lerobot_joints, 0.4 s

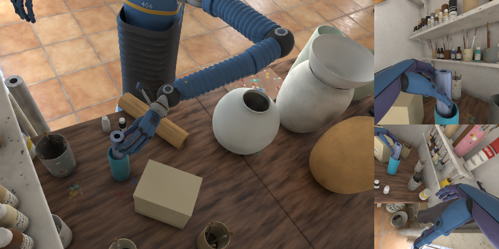R joints 120 55 -75 121 -95 97 -115, 592 -225 1206, 0 0 -100, 100 0 0, 116, tips 15 -27 139, 23 111 142, 6 111 142, -11 111 137. L joints 111 49 -112 104 8 -34 140, 906 157 1000, 53 -62 -58, -84 -31 -44, 58, tips 15 -1 143, 24 -75 142, 6 -71 142, -10 -66 138. Torso joints 263. Camera 1305 359 1780, -57 0 -82, -21 97 14
{"right_j1.pos": 119.6, "right_j2.pos": 55.1, "right_j3.pos": -74.6, "right_j4.pos": 121.0, "right_j5.pos": -95.1, "right_j6.pos": 97.3, "right_j7.pos": -115.5, "right_grip.pos": 100, "right_thumb_x.pos": 15.0, "right_thumb_y.pos": -27.0, "right_thumb_z.pos": 138.7, "right_index_x.pos": 23.0, "right_index_y.pos": 110.7, "right_index_z.pos": 142.2, "right_middle_x.pos": 6.1, "right_middle_y.pos": 111.0, "right_middle_z.pos": 142.1, "right_ring_x.pos": -10.6, "right_ring_y.pos": 111.5, "right_ring_z.pos": 137.5, "left_j1.pos": 111.3, "left_j2.pos": 49.0, "left_j3.pos": -111.9, "left_j4.pos": 104.2, "left_j5.pos": 8.2, "left_j6.pos": -33.7, "left_j7.pos": 140.3, "left_grip.pos": 50, "left_thumb_x.pos": 15.1, "left_thumb_y.pos": -0.7, "left_thumb_z.pos": 143.5, "left_index_x.pos": 23.8, "left_index_y.pos": -75.4, "left_index_z.pos": 142.4, "left_middle_x.pos": 6.3, "left_middle_y.pos": -71.3, "left_middle_z.pos": 142.3, "left_ring_x.pos": -10.4, "left_ring_y.pos": -66.3, "left_ring_z.pos": 137.5, "t1.pos": 262.5}

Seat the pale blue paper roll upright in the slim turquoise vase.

{"right_j1.pos": 119.8, "right_j2.pos": 55.0, "right_j3.pos": -74.5, "right_j4.pos": 120.9, "right_j5.pos": -95.0, "right_j6.pos": 97.4, "right_j7.pos": -115.5, "right_grip.pos": 100, "right_thumb_x.pos": 15.0, "right_thumb_y.pos": -27.0, "right_thumb_z.pos": 138.7, "right_index_x.pos": 23.1, "right_index_y.pos": 110.7, "right_index_z.pos": 142.2, "right_middle_x.pos": 6.1, "right_middle_y.pos": 110.9, "right_middle_z.pos": 142.1, "right_ring_x.pos": -10.6, "right_ring_y.pos": 111.5, "right_ring_z.pos": 137.5, "left_j1.pos": 118.0, "left_j2.pos": 53.7, "left_j3.pos": -114.8, "left_j4.pos": 108.4, "left_j5.pos": 13.6, "left_j6.pos": -32.2, "left_j7.pos": 136.9, "left_grip.pos": 79, "left_thumb_x.pos": 15.0, "left_thumb_y.pos": 15.9, "left_thumb_z.pos": 141.9, "left_index_x.pos": 23.2, "left_index_y.pos": -93.5, "left_index_z.pos": 142.3, "left_middle_x.pos": 6.4, "left_middle_y.pos": -93.5, "left_middle_z.pos": 142.3, "left_ring_x.pos": -10.4, "left_ring_y.pos": -92.8, "left_ring_z.pos": 137.6, "t1.pos": 261.1}
